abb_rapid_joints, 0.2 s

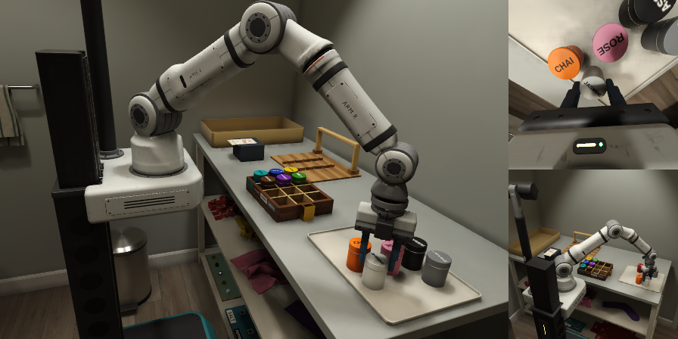R joints 51 52 83 0 46 -97, 456 -487 66, 0 0 -100, 72 -70 0, 48. Torso joints 591. Base. Camera -27 -955 497, 35 87 -36, 93 -36 4
MoveAbsJ [50.9,51.5,82.8,-0.1,45.7,-96.7], vmax, fine, tool0;
g_MoveTo 47.9;
Set_torso [590.9];
Set_base [0.0,0.0,0.0];

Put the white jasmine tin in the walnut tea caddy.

MoveAbsJ [50.9,50.3,83.0,-0.2,46.7,-96.6], vmax, fine, tool0;
g_MoveTo 43.7;
